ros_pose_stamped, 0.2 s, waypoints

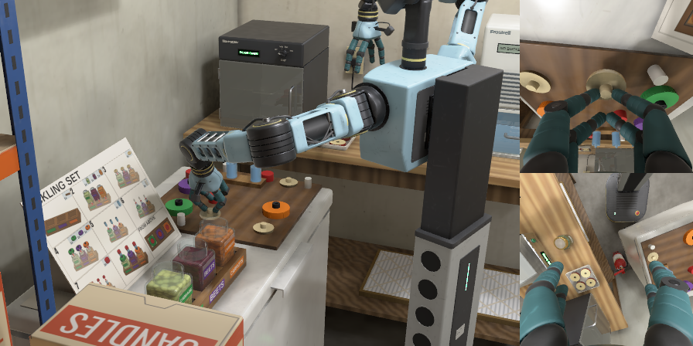R 348 -218 358, 0 0 -100, 0 100 0, 112, tips 19 -66 131, 19 66 131, -19 66 131, -19 -66 131. L 404 381 81, 20 -38 -90, 89 45 0, 13, tips 18 14 130, 19 -15 130, -19 -7 128, -19 7 128. Base. Camera -855 1550 905, 62 -67 -40, -73 -68 0
right_pose: {position: {x: 0.3478, y: -0.2183, z: 0.3581}, orientation: {x: 0.000, y: -1.000, z: 0.000, w: 0.001}}
right_gripper: {position: 0.1117}
right_thumb: {thumb_x: 0.0186, thumb_y: -0.0658, thumb_z: 0.1312}
right_index: {index_x: 0.0186, index_y: 0.0657, index_z: 0.1312}
right_middle: {middle_x: -0.0186, middle_y: 0.0657, middle_z: 0.1312}
right_ring: {ring_x: -0.0186, ring_y: -0.0657, ring_z: 0.1312}
left_pose: {position: {x: 0.4037, y: 0.3810, z: 0.0811}, orientation: {x: 0.510, y: 0.832, z: -0.113, w: 0.189}}
left_gripper: {position: 0.0133}
left_thumb: {thumb_x: 0.0184, thumb_y: 0.0141, thumb_z: 0.1301}
left_index: {index_x: 0.0186, index_y: -0.0154, index_z: 0.1303}
left_middle: {middle_x: -0.0186, middle_y: -0.0073, middle_z: 0.1280}
left_ring: {ring_x: -0.0186, ring_y: 0.0070, ring_z: 0.1281}
base: {forward: 0.0000, left: 0.0000, turn_left: 0.000}

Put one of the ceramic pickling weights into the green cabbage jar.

right_pose: {position: {x: 0.3473, y: -0.2184, z: 0.3582}, orientation: {x: 0.000, y: -1.000, z: -0.001, w: 0.000}}
left_pose: {position: {x: 0.3905, y: 0.4408, z: 0.1215}, orientation: {x: 0.449, y: 0.865, z: -0.105, w: 0.197}}
left_gripper: {position: 0.0000}
left_thumb: {thumb_x: 0.0184, thumb_y: 0.0099, thumb_z: 0.1291}
left_index: {index_x: 0.0186, index_y: -0.0083, index_z: 0.1283}
left_middle: {middle_x: -0.0186, middle_y: -0.0063, middle_z: 0.1280}
left_ring: {ring_x: -0.0186, ring_y: 0.0060, ring_z: 0.1281}
base: {forward: -0.0001, left: 0.0000, turn_left: 0.000}
